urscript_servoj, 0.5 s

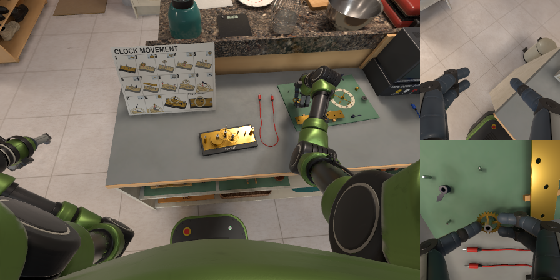R joints 26 30 66 19 -59 150, 661 -463 42, 0 0 -100, -100 0 0, 23, tips 0 -21 129, 12 20 131, -12 19 130. L joints 59 3 132 49 -106 91, 389 535 236, 39 38 -84, 70 -71 0, 67, tips 0 43 145, 12 -41 147, -12 -41 147. Torso joints 637. Base. Camera 96 -5 822, 44 -3 -90, -7 -100 0
servoj([0.4454, 0.5151, 1.1513, 0.3282, -1.0384, 2.6173]) # right
rq_move(209) # right
set_thumb([0.000, -0.021, 0.129]) # right
set_index([0.012, 0.020, 0.131]) # right
set_middle([-0.012, 0.019, 0.130]) # right
servoj([1.0253, 0.0547, 2.3050, 0.8587, -1.8528, 1.5849]) # left
rq_move(120) # left
set_thumb([0.000, 0.043, 0.145]) # left
set_index([0.012, -0.041, 0.147]) # left
set_middle([-0.012, -0.041, 0.147]) # left
set_torso([0.637])
set_base([0.000, 0.000, 0.0000])

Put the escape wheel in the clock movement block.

servoj([0.4454, 0.5173, 1.2070, 0.3173, -1.0942, 2.6389]) # right
rq_move(239) # right
set_thumb([0.000, -0.016, 0.127]) # right
set_index([0.012, 0.017, 0.129]) # right
set_middle([-0.012, 0.017, 0.129]) # right
rq_move(121) # left
set_thumb([0.000, 0.042, 0.145]) # left
set_index([0.012, -0.041, 0.146]) # left
set_middle([-0.012, -0.041, 0.146]) # left
set_base([0.000, 0.000, 0.0002])
